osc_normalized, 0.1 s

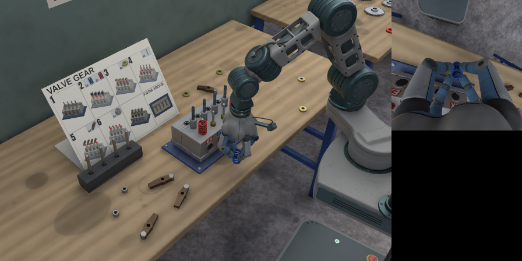R 410 191 77, 0 0 -100, 52 85 0, 24, tips 0 -22 157, 22 0 157, 0 21 157, -21 0 157. Base. Camera -34 1019 996, 44 -60 -67, -81 -58 -1

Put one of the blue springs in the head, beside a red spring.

[0.058, -0.018, 0.136, 0.000, 0.000, 0.000, 0.89, 0.000, 0.000, 0.000, 0.000, 0.000, 0.000, 0.000, 0.000, 0.000, 0.000, 0.000, 0.000, 0.000, 0.000, 0.000]
